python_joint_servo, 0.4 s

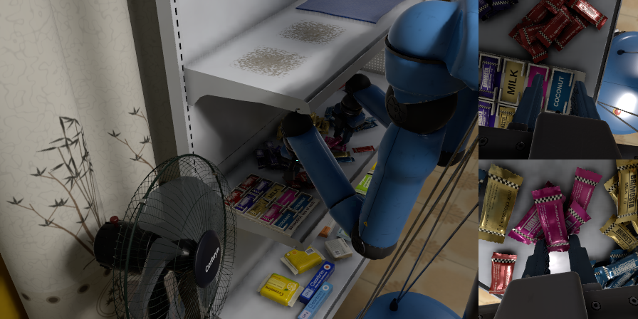R joints 17 -1 110 -4 -93 -89, 462 -349 736, 24 -14 -96, 92 -30 27, 27. L joints -25 3 118 18 -105 -58, 421 -14 811, 10 -37 -92, -99 -3 -10, 36. Torso joints 581. Base. Camera -126 999 1669, 49 -65 -57, -82 -57 -5
right.servo_j([0.301, -0.014, 1.917, -0.063, -1.631, -1.560])
right.gripper.move(0.027)
left.servo_j([-0.434, 0.060, 2.053, 0.309, -1.836, -1.006])
left.gripper.move(0.036)
torso.move(0.581)
base.move(0.000, 0.000, 0.000)

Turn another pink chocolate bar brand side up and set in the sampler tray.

right.servo_j([0.317, -0.009, 1.966, -0.030, -1.682, -1.539])
right.gripper.move(0.017)
